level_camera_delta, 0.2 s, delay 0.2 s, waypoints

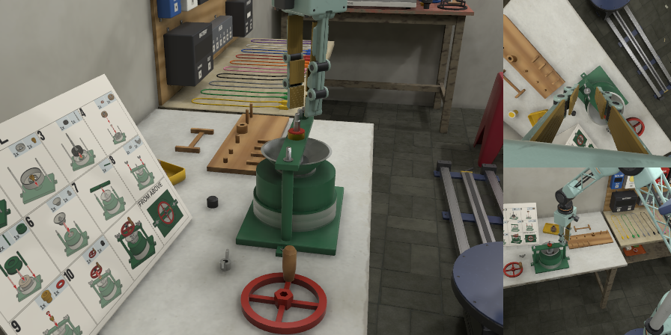R 97 319 974, 0 100 0, 51 0 -86, 44. Camera 517, 0 43 90, 100 1 0

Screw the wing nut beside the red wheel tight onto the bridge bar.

R496456491500499500500
